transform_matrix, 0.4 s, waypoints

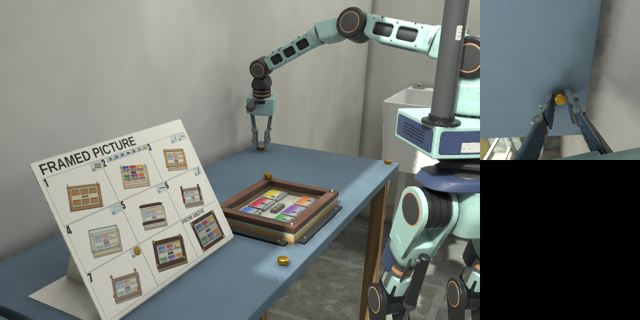R 557 452 24, 15 -5 -99, 37 93 1, 23. Base. Camera -1239 781 516, 95 -13 -29, -13 -99 2
matrix: -0.918 0.367 0.149 0.557 0.363 0.930 -0.051 0.452 -0.158 0.008 -0.987 0.024; gripper: 0.023
base: 0.000 0.000 0.000

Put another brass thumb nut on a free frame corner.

matrix: -0.934 0.324 0.153 0.523 0.321 0.946 -0.046 0.448 -0.160 0.006 -0.987 0.091; gripper: 0.011
